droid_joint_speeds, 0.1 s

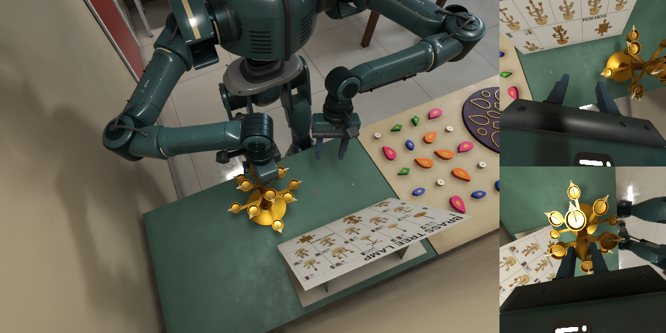R joints 77 48 -74 116 -95 99 157, 405 -181 261, 0 0 -100, -100 1 0, 27. L joints 85 26 -90 118 -114 83 69, 411 16 243, 31 -14 -94, -41 -91 0, 50. Torso joints 452. Base. Camera 691 -263 913, -45 8 -89, 36 93 -9

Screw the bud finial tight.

[0.00, 0.00, 0.00, 0.00, 0.00, 0.00, 0.00, 0.65, 0.00, 0.00, 0.00, 0.00, 0.00, 0.00, 0.00, 0.54, 0.000, 0.000, 0.000, 0.00]
